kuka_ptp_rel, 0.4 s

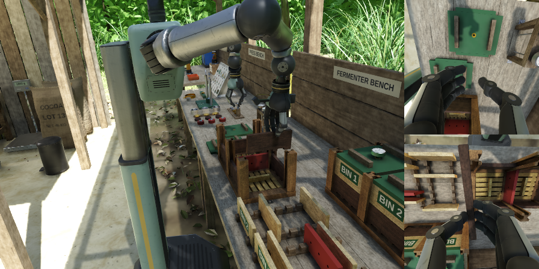R joints 112 46 -117 120 -72 12 61, 440 -218 293, -7 4 -100, -18 98 6, 7, tips 0 -14 144, 23 11 147, 0 11 147, -23 11 146. L joints 111 77 -127 115 -73 -4 -48, 405 433 218, 0 1 -100, 99 10 0, 24, tips 0 22 145, 23 -20 147, 0 -20 147, -23 -20 147. Torso joints 842. Base. Camera 152 -1165 690, 2 93 -38, 99 -6 -8

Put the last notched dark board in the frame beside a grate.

R: PTP_REL {A1 -1.63, A2 -1.44, A3 0.66, A4 0.69, A5 0.72, A6 -1.50, A7 5.80}
R: GRIP(0.0)
L: PTP_REL {A1 0.02, A2 0.05, A3 0.00, A4 0.04, A5 -0.02, A6 -0.02, A7 0.00}
L: GRIP(23.5)
